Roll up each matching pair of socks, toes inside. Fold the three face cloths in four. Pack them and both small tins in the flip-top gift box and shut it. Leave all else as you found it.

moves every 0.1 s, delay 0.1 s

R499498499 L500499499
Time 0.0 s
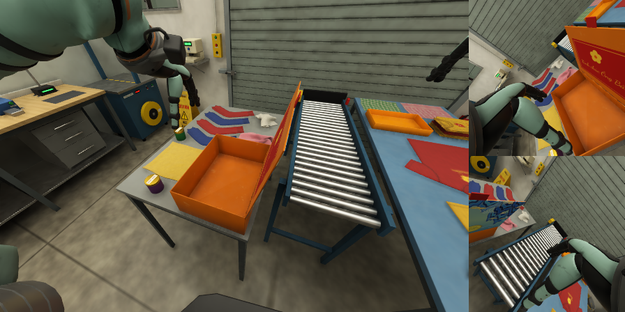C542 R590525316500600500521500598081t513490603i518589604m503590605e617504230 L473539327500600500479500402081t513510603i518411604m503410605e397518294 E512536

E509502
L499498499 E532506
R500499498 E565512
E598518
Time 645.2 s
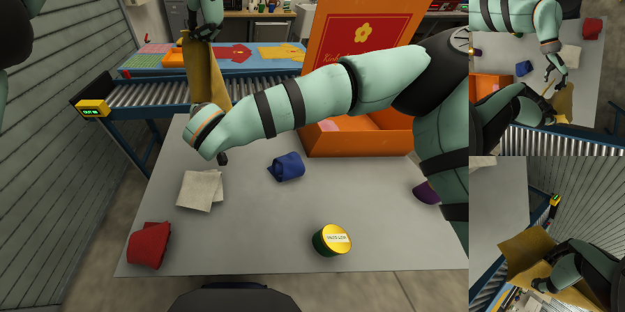C550 R486564343541538583410504543034t513516605i518563605m504563605e558520295 L479523350445564553443424532000t510468605i518462604m503460607e447503286 E500536

hold
hold
hold
hold
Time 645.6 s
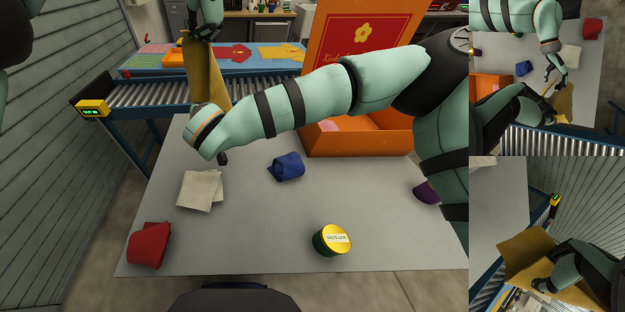C550 R486564343541538583410504543034t513516605i518563605m504563605e558520295 L479523350445564553443424532000t510468605i518462604m503460607e447503286 E500536

hold
hold
hold
hold
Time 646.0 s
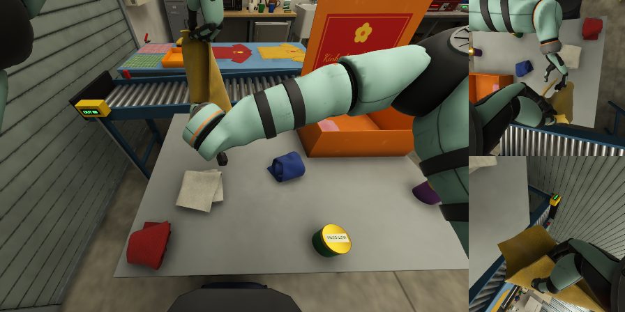C550 R486564343541538583410504543034t513516605i518563605m504563605e558520295 L479523350445564553443424532000t510468605i518462604m503460607e447503286 E500536

hold
hold
hold
hold
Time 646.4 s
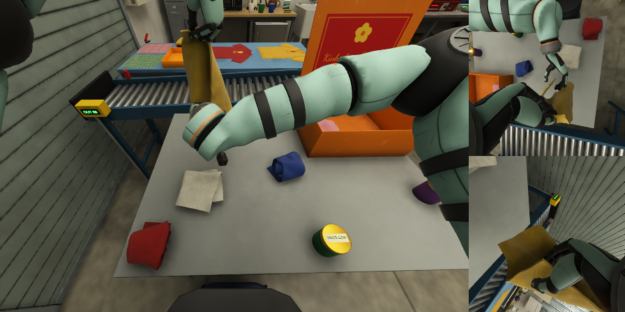C550 R486564343541538583410504543034t513516605i518563605m504563605e558520295 L479523350445564553443424532000t510468605i518462604m503460607e447503286 E500536

hold
hold
hold
hold
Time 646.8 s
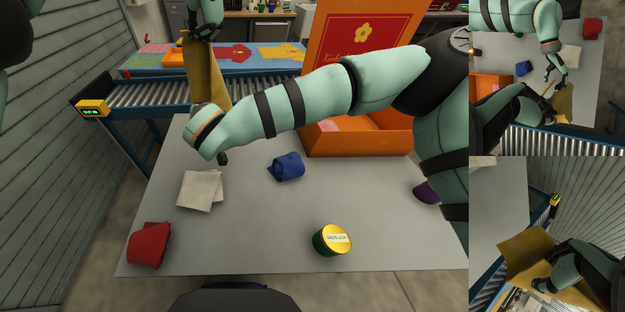C550 R486564343541538583410504543034t513516605i518563605m504563605e558520295 L479523350445564553443424532000t510468605i518462604m503460607e447503286 E500536

Rt500504500i500497500m500497500
Rt500505500i500495500m500495500
Rt500505500m500495500
Rt500505500i500495500m500495500
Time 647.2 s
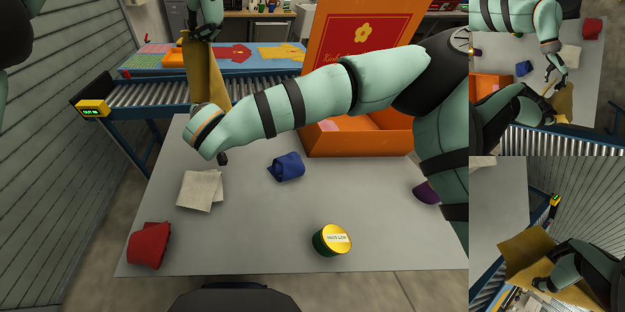C550 R486564343541538583410504543031t513518605i518561605m504562605e558520295 L479523350445564553443424532000t510468605i518462604m503460607e447503286 E500536

Rt500505500i500495500m500495500
Rt500505500i500495500m500495500
Rt500505500i500495500m500495500
Rt500505500i500495500m500495500
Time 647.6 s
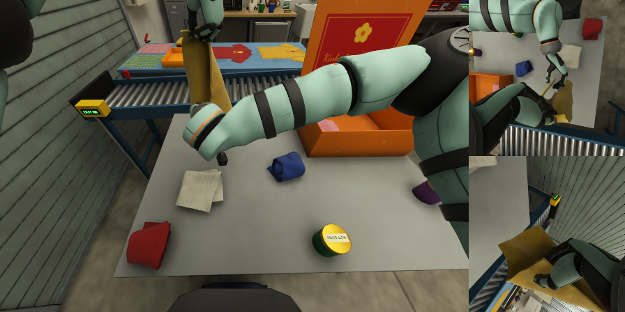C550 R486564343541538583410504543018t513524605i517555605m504555605e558520295 L479523350445564553443424532000t510468605i518462604m503460607e447503286 E500536

Rt500505500i500495500m500495500
Rt500505500i500495500m500495500
Rt500506500i500495500m500495500
Rt500506500i500495500m500495500
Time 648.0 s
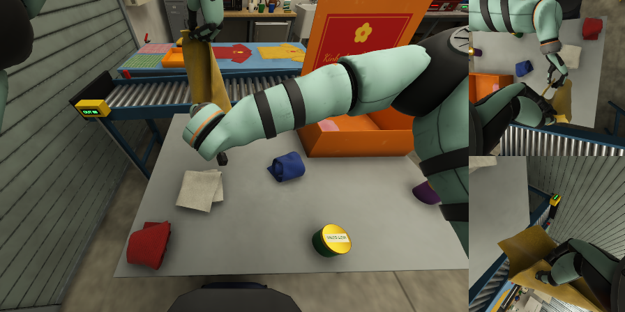C550 R486564343541538583410504543005t513531605i518548605m504548605e558520295 L479523350445564553443424532000t510468605i518462604m503460607e447503286 E500536

Rt500507500i500494500m500495500
Rt500508499i500493499m500494500
Rt500504498i500491497m500493499
Rt500517495i499489496m500495497
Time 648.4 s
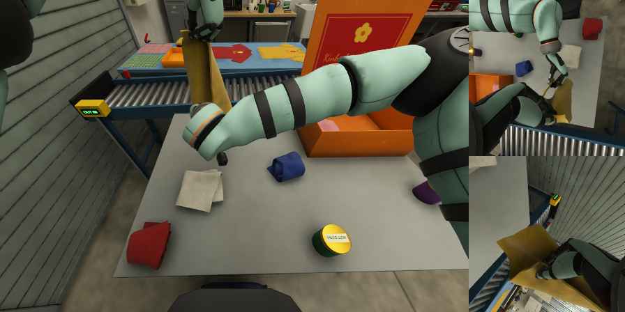C550 R486564343541538583410504543001t513532606i518547607m504544607e558520295 L479523350445564553443424532000t510468605i518462604m503460607e447503286 E500536

Rt503535486i497481491m501490494
Rt506548474i496474485m501486491
Rt507549470i495470482m500485490
hold
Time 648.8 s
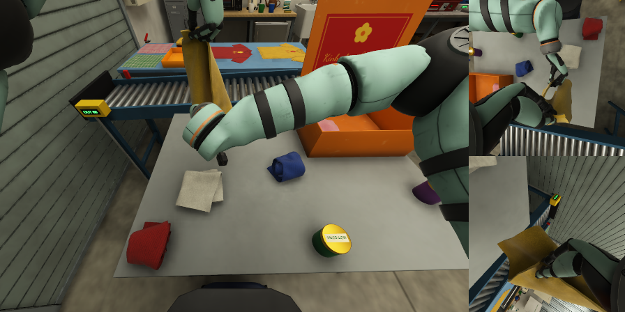C550 R486564343541538583410504543000t514532606i519546607m506543606e558520295 L479523350445564553443424532000t510468605i518462604m503460607e447503286 E500536

Ri495469482
hold
R501499500
hold
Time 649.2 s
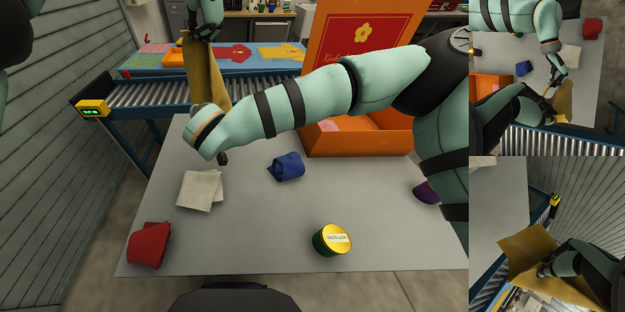C550 R486564343541538583410504543000t513534606i519546607m503542606e558520295 L479523350445564553443424532000t510468605i518462604m503460607e447503286 E500536

hold
hold
hold
hold
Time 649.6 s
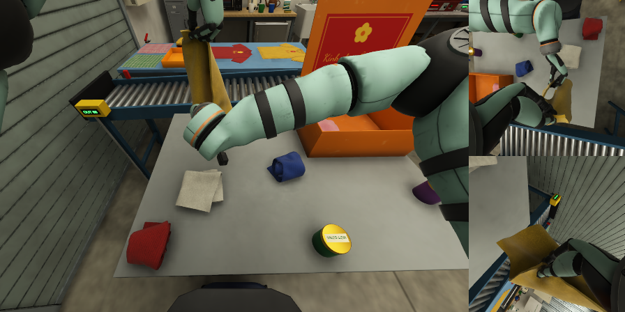C550 R486565344541538583410504543000t512534606i519546607m503543606e559520295 L479523350445564553443424532000t510468605i518462604m503460607e447503286 E500536

hold
hold
hold
hold
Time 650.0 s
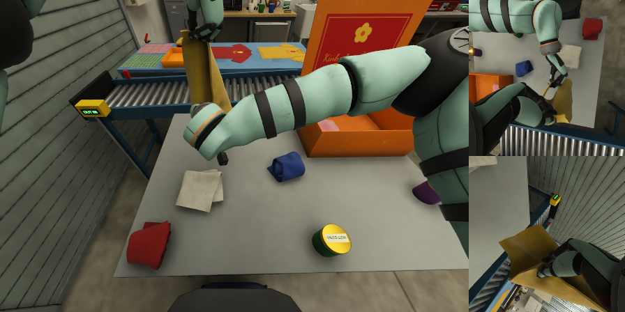C550 R486565344541538583410504543000t512535606i519546607m503543606e559520295 L479523350445564553443424532000t510468605i518462604m503460607e447503286 E500536

hold
hold
hold
hold
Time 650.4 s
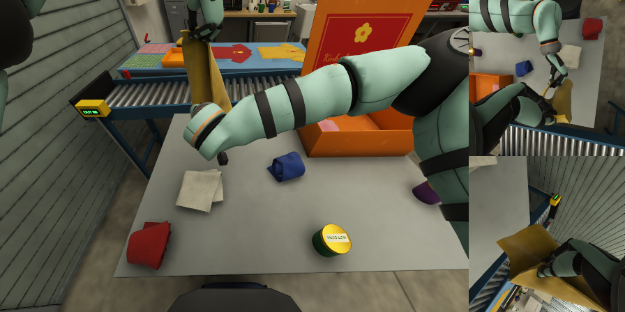C550 R486565344541538583410504543000t512535606i519546607m503543606e559520295 L479523350445564553443424532000t510468605i518462604m503460607e447503286 E500536

R502498498499498499500 L499499497500501500500
R504497498497496496500 L497499496500503500500
R506496497496495494500 L496499495499504500500
R506496496495495494500 L496499494499504500500
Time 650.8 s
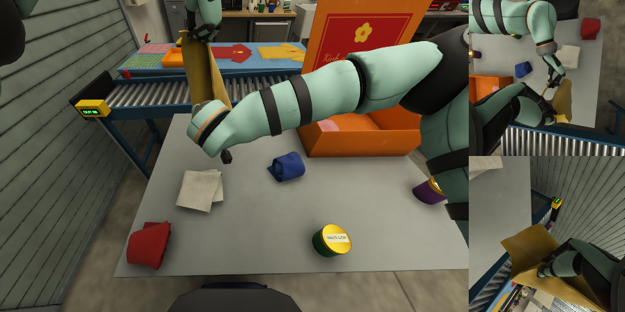C550 R487564343539539584408509539000t512535606i519546607m503543606e560519294 L478523349446564555444424534000t510468605i518462604m503460607e445503286 E500536

R506495496494494493500 L496499494499505500500
R506495496493493492500 L495500494498506500500
R507495497493493492500 L495500494498506500500
R508495496493493492500 L495499494499506500500
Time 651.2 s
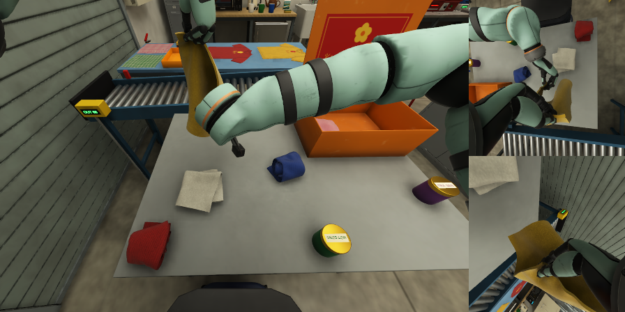C550 R490563342535542583407522528000t512535606i519546607m503543606e565516293 L476523348451565558447425540000t510468605i518462604m503460607e440503286 E500536

R508495496493493492500 L495499494499506500500
R508495496493493492500 L495500494498506500500
R507495496494493492500 L495500494498505500500
R507495496494493493500 L495500494499505500500
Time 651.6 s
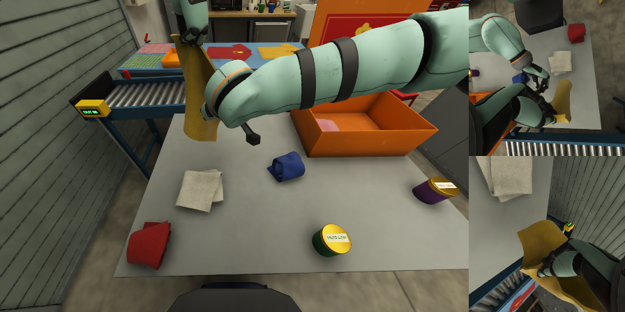C550 R493562341532547583408536515000t512535606i519546607m503543606e569512290 L474524346456567561451426546000t510468605i518462604m503460607e435503286 E500536

R507496495494493493500 L495500493499505501500
R507496495495493493500 L495500493499505501500
R507495496495493493500 L495501494499505500500
R507495496495493493500 L496502494499505500500
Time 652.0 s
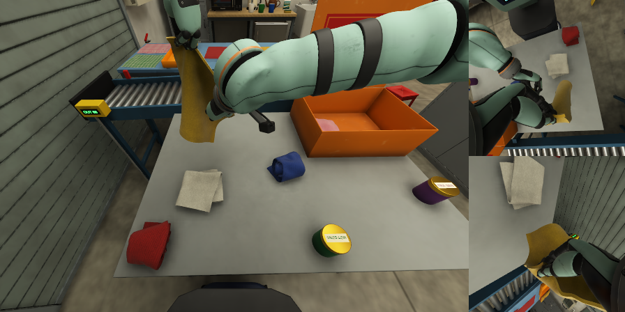C550 R496561339528550582411545503000t512535606i519546607m503543606e573510289 L472524344460567563455426550000t510468605i518462604m503460607e431504286 E500536

R507495495496494494500 L495502493499505501500
R507495495496494494500 L495502493498505501500
R507495495495493493500 L495503493498505500500
R507495495495493493500 L495503493499505500500
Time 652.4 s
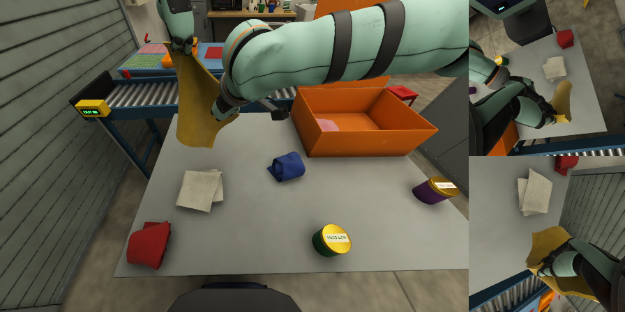C550 R499559338524553581417555489000t512536606i519545607m503542606e575509287 L470526341465568565460427555000t510468605i518462604m503460607e427505286 E500536

R506495495495493493500 L495504492499505501500
R507495495496493493500 L496504492499505501500
R507495495496493493500 L496504493499505500500
R507495494495493494500 L495504493499505500500
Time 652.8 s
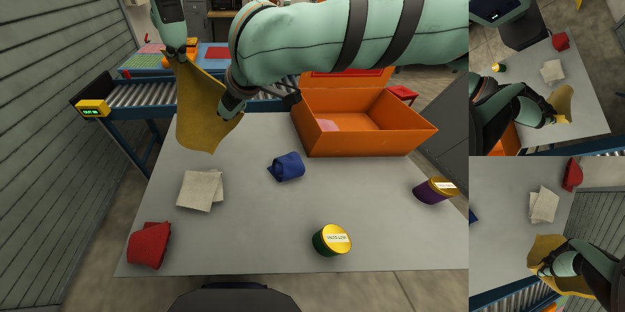C550 R502558336521556580425562476000t512536606i519545606m503542606e577508286 L468529339470568566465427559000t510468605i518462604m503460607e422506285 E500536

R506495494495493494500 L496505492499505501500
R506495495496493493500 L496505492499505501500
R506495495496492493500 L496505492499505500500
R505495494495492494500 L496505492499505500500
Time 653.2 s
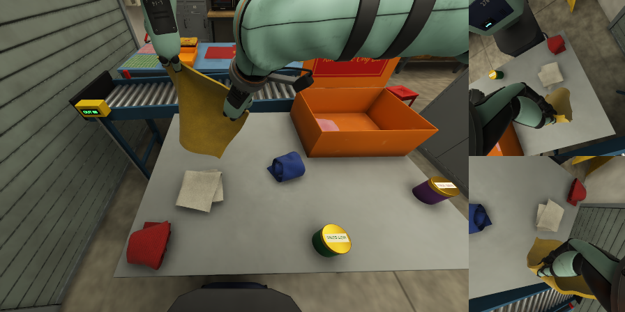C550 R505556334518560578435567464000t513536605i519545606m503542606e578508286 L466532336474569568470428562000t510468605i518462604m503460607e417508285 E500536

R505494494495493494500 L496506492499505501500
R505494494496492493500e496496499 L497507492498505501500
R505494493496491492500 L497508491498505500500
R505493493496490492500 L497509490499505500500m502517489
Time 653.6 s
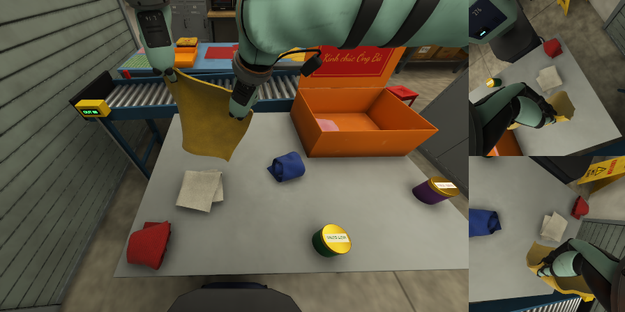C550 R507555331514564576447570452000t513536605i519545606m503542606e578506285 L465535333479570568476429566000t510467605i518463604m503459607e413510284 E500536

R505494493495490492500 L496511490499506501500
R505494492495490492500t507544472 L497511490499506501500
R505493492496490492500 L497511490499505501500
R505493493496490492500m501485491 L497511490499505501500
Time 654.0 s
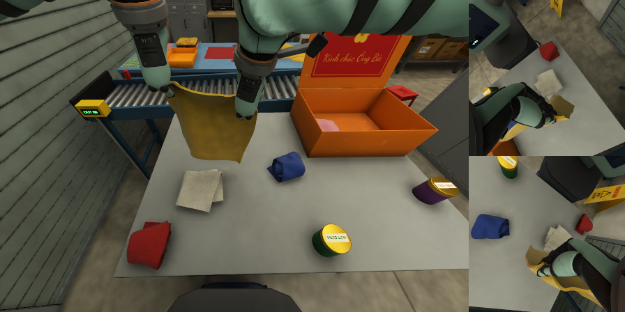C550 R509552328510567573464571439000t513536605i519545606m503542605e577505284 L464541329484570569482429568000t510467605i518463604m503459607e409513284 E500536

R504493493496490492500 L497511491498505500500
R504494493497490492500 L497510491498505500500
R504495494497491493500 L498510492499504501500
R503495494497493494500 L499508493499504501500
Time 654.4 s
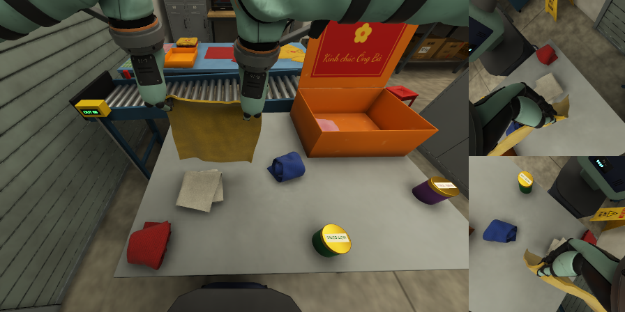C550 R510551326508570571481571432000t513536605i519545606m504542605e575504284 L462545326488572569487430570000t510467605i518463604m503459607e405516283 E500536

R503496495498494495500 L499506494499503500500
R502496496499495496500 L499504495500502500500
L500501497
L500499498500501500500
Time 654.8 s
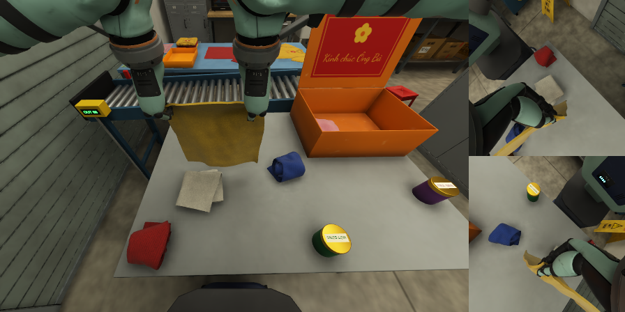C550 R511549324506572569493570429000t513536605i519545606m504542605e574503284 L462549324491572569491430571000t510467605i518463604m503459607e403518283 E500536

hold
R501499499
hold
hold
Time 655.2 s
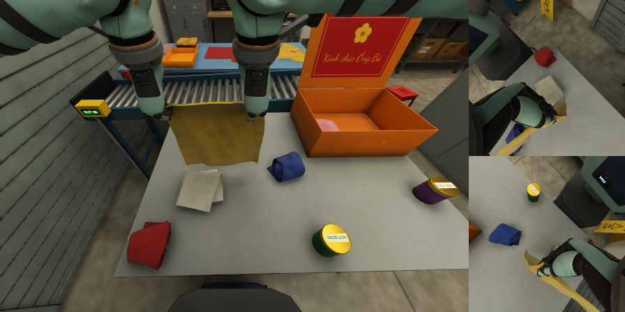C550 R511549324506572569494570429000t513536605i519545606m504542605e574502284 L462549323492572569491430571000t510467605i518463604m503459607e403519283 E500536

hold
hold
L501499499
L502499499
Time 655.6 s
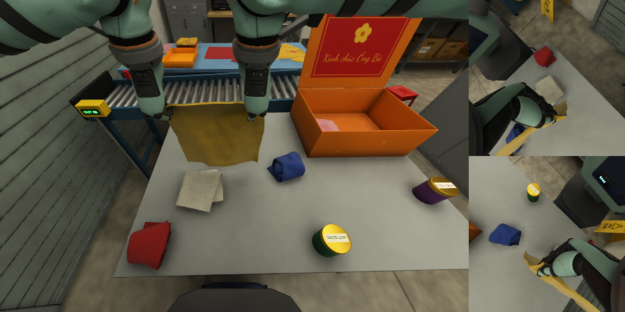C550 R511549324506572569493570429000t513536605i519545606m504542605e574502284 L462549323492572569491430571000t510467605i518463604m503459607e403519283 E500536

hold
hold
hold
hold
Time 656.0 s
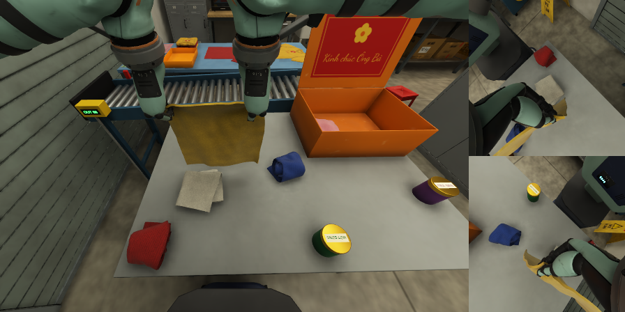C550 R511549324506572569493570429000t513536605i519545606m504542605e574502284 L462549323492572569491430571000t510467605i518463604m503459607e403519283 E500536

hold
hold
hold
hold
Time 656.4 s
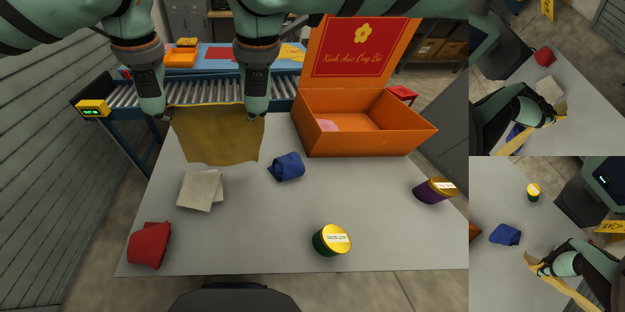C550 R511549324506572569493570429000t513536605i519545606m504542605e574502284 L462549323492572569491430571000t510467605i518463604m503459607e403519283 E500536

hold
hold
hold
R501499499
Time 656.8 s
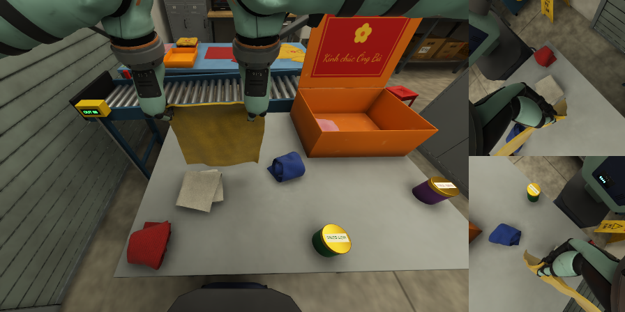C550 R511549324506572569493570429000t513536605i519545606m504542605e574502284 L462549323492572569491430571000t510467605i518463604m503459607e403519283 E500536

R501503499 L500501499
R501508500 L500504500
R502511501 L500507501
R502513502 L500508501
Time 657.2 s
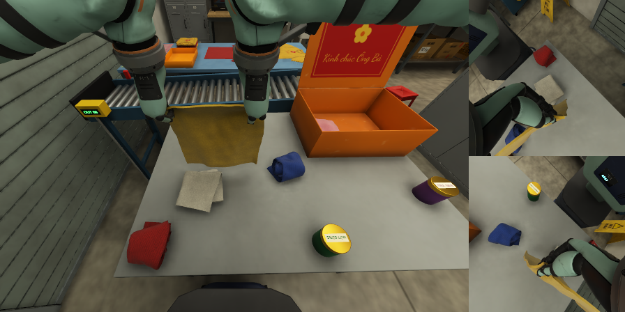C550 R511552325506572569493570429000t513536605i519545606m504542605e574504284 L462551324492572569491431571000t510467605i518463604m503459607e403520283 E500536

R502513502 L500508502
R501512502 L500508502
R501510503 L500508503
R501509504 L500508504
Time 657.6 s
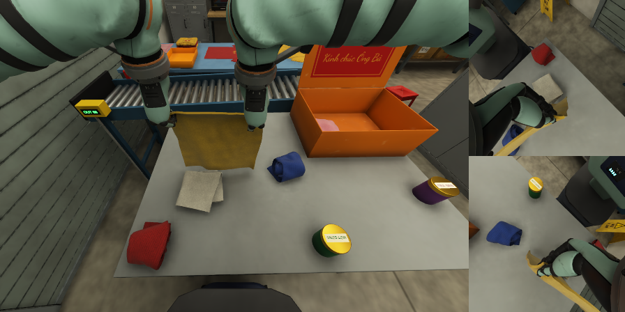C550 R512558326506572569493570429000t513536605i519545606m504542605e575507286 L462555325492572569491430571000t510467605i518463604m503459607e402522284 E500536

R500508505 L500508506
R500507507 L500508507
R500507508 L500507508
R500507508 L500507508
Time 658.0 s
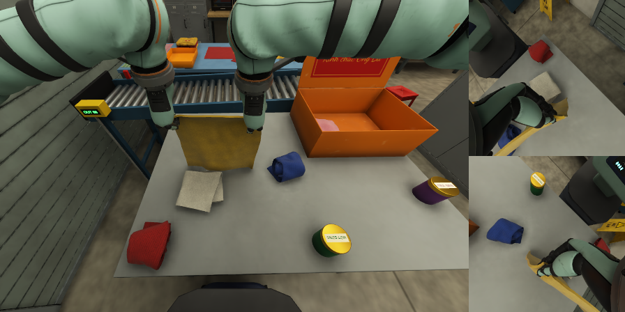C550 R512562330506572569493570428000t513536605i519545606m504542605e574510288 L462560329492572569491431571000t510467605i518463604m503459607e403526285 E500536

R501507508 L500507508
R501507508 L500507508
R501508509 L501507509
R500508510e493507505 L501508510
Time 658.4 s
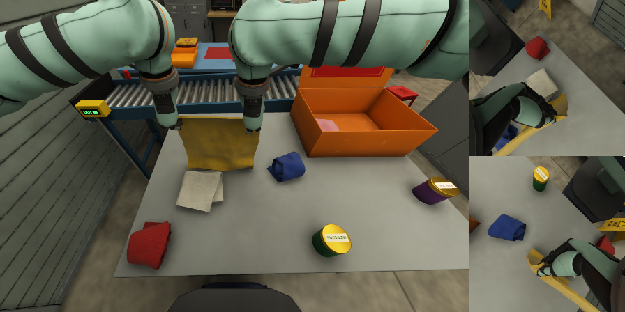C550 R512566333506572569493569428000t513536605i519545606m504542605e573513290 L462563332491572569491431571000t510467605i518463604m503459607e404529287 E500536

R500508511 L500508511
R500508512 L500508511
R500508511 L500508511
R500508510 L500507511
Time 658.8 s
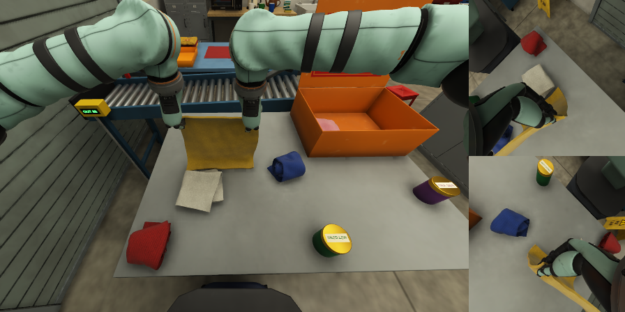C550 R512570339506572569493569428000t513536605i519545606m504542605e571516292 L462568338492572569491431572000t510467605i518463604m503459607e405533289 E500536

R501507510 L500507510
R501506510 L500507509
R500505508 L500505509
R500505507 L501504507
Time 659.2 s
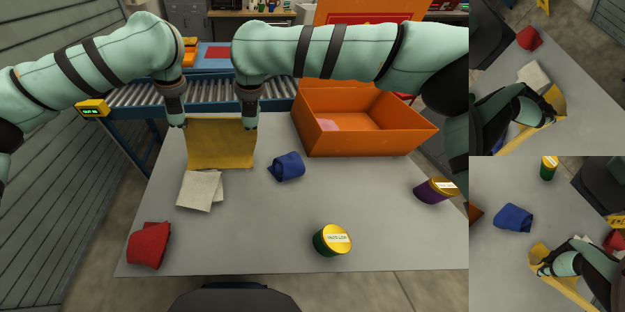C550 R512574344506572569493569428000t513536605i519545606m504542605e569520293 L461571343492572569491431572000t510467605i518463604m503459607e407536290 E500536

R501504506 L501503505
R501502504 L500502504
L500500502
R500499499
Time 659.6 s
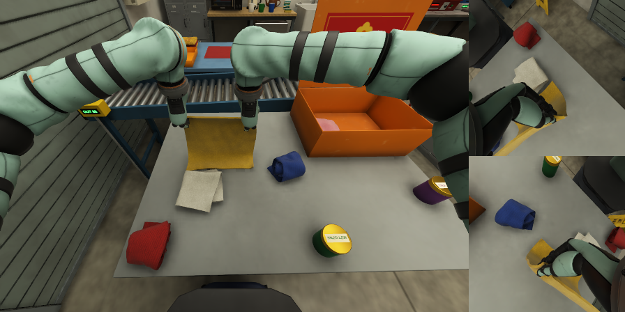C550 R512576347506572569493570428000t513536605i519545606m504542605e568522294 L461573346491572569491431572000t510467605i518463604m503459607e409538291 E500536

hold
hold
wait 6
R501499503 L500499502
R501499506 L500499506
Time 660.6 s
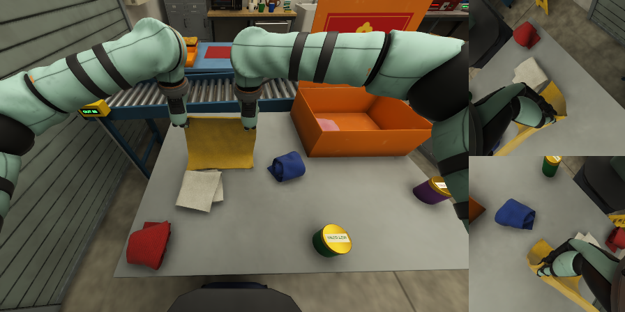C550 R511576347506572569493570429000t513536605i519545606m504542605e568522294 L461573346492572569491430571000t510467605i518463604m503459607e409538291 E500536

R500500508 L500500509
R500499510 L500500510
R501499511 L500499510
R501499511 L500499510
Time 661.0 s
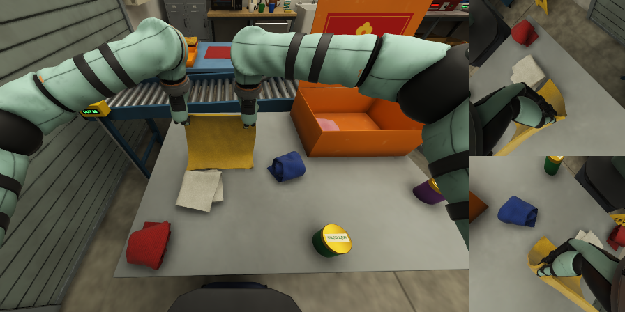C550 R511577351506572569494569428000t513536605i519545606m504542605e566524295 L461574350492572569491431572000t510467605i518463604m503459607e411539292 E500536

R500499510 L500500510
R500500509 L499501509
R501502508 L500502508
R501503508 L500503508
